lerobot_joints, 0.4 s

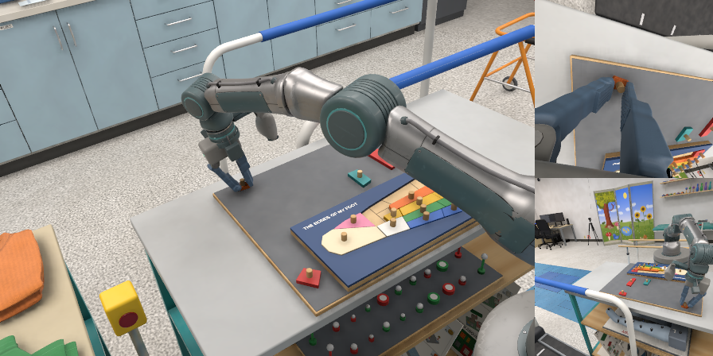R joints -20 63 41 -12 82 -153, 736 198 834, -2 -23 -97, -9 -97 23, 17. Torso joints 54. Base. Camera -133 571 1508, 73 -36 -58, -51 -85 -11
{"j1.pos": -19.7, "j2.pos": 62.8, "j3.pos": 41.1, "j4.pos": -12.2, "j5.pos": 81.9, "j6.pos": -152.7, "grip.pos": 19, "t1.pos": 54.2, "forward.pos": 0.0, "left.pos": 0.0, "turn_left.pos": 0.0}

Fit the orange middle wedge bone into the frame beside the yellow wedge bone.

{"j1.pos": -19.9, "j2.pos": 62.5, "j3.pos": 42.0, "j4.pos": -12.5, "j5.pos": 81.1, "j6.pos": -152.3, "grip.pos": 10, "t1.pos": 54.3, "forward.pos": 0.1, "left.pos": -0.1, "turn_left.pos": 0.0}
